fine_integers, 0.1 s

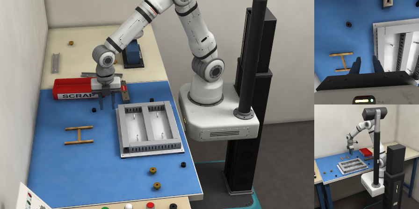R 501 187 950, 0 0 -100, -100 -2 0, 35. Base. Camera 469 1637 1959, -9 -82 -57, -99 11 0
50145,18749,94959,-22421,21999,41,3494,0,0,0

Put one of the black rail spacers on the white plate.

53526,12846,93837,-22326,22097,42,3494,-4,0,-1
